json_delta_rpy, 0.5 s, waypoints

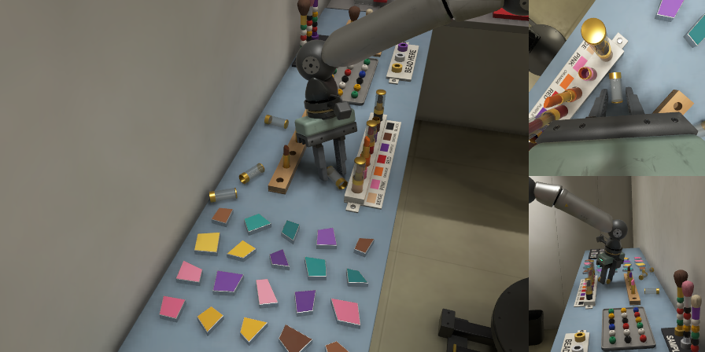R 650 196 18, -24 25 -94, 71 70 0, 32. Base. Camera 500 1000 689, 26 -72 -64, -95 -32 -3

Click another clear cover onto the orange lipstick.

{"arm": {"position": {"x": 0.2, "y": 0.4, "z": -1.2}, "rotation": {"roll": -0.5, "pitch": 0.0, "yaw": -0.5}, "grip": 0.00}, "base": {"forward": 0.1, "left": 0.0, "turn_left": 0.0}}
